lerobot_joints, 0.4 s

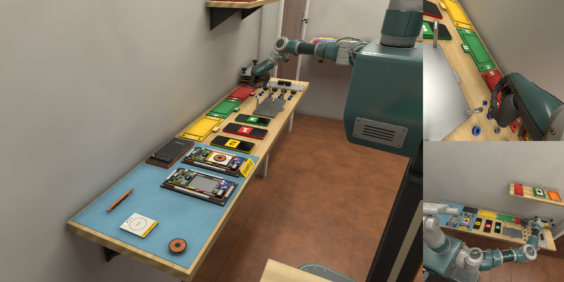R joints 70 63 -70 52 113 -63 -62, 608 -482 846, 3 -2 -100, 77 64 1, 0, tips 17 40 105, 20 52 107, 7 45 63, -10 43 56, -22 42 51. Torso joints 617. Base. Camera -1 805 1325, 50 -72 -48, -83 -57 0
{"j1.pos": 70.4, "j2.pos": 63.4, "j3.pos": -70.3, "j4.pos": 51.5, "j5.pos": 113.4, "j6.pos": -63.4, "j7.pos": -62.3, "grip.pos": 0, "thumb_x.pos": 17.0, "thumb_y.pos": 39.8, "thumb_z.pos": 105.0, "index_x.pos": 20.3, "index_y.pos": 52.2, "index_z.pos": 107.3, "middle_x.pos": 6.7, "middle_y.pos": 44.5, "middle_z.pos": 62.9, "ring_x.pos": -9.9, "ring_y.pos": 42.7, "ring_z.pos": 56.0, "little_x.pos": -21.8, "little_y.pos": 42.0, "little_z.pos": 50.8, "t1.pos": 617.4, "forward.pos": 0.0, "left.pos": 0.0, "turn_left.pos": 0.0}

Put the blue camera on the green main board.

{"j1.pos": 70.1, "j2.pos": 62.1, "j3.pos": -71.7, "j4.pos": 49.0, "j5.pos": 116.4, "j6.pos": -63.3, "j7.pos": -75.3, "grip.pos": 9, "thumb_x.pos": 17.0, "thumb_y.pos": 28.3, "thumb_z.pos": 105.9, "index_x.pos": 19.1, "index_y.pos": 64.7, "index_z.pos": 108.3, "middle_x.pos": 6.1, "middle_y.pos": 44.0, "middle_z.pos": 71.7, "ring_x.pos": -9.9, "ring_y.pos": 41.2, "ring_z.pos": 61.9, "little_x.pos": -21.7, "little_y.pos": 39.5, "little_z.pos": 55.6, "t1.pos": 617.5, "forward.pos": -0.2, "left.pos": 0.0, "turn_left.pos": 0.0}
